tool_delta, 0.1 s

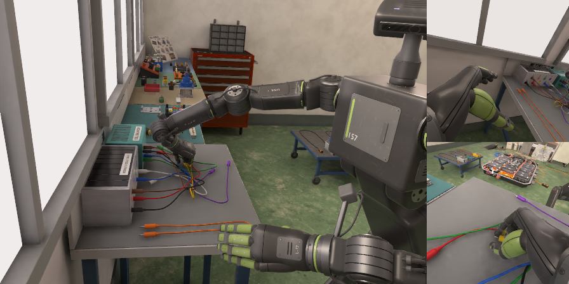R -88 587 1292, -12 89 44, 96 0 27, 6, tips 15 31 125, 15 62 125, 7 43 74, -10 40 66, -21 39 60. L 98 412 571, -30 53 79, 95 23 21, 96, tips 15 12 123, 21 -106 124, 4 -106 125, -13 -107 122, -28 -104 102. Base. Camera 602, 2 36 93, 100 -6 0

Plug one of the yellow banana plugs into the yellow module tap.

R499497499500500500494t500506500i501496500m500500500r500500500l500500500 L500500500 B500500500
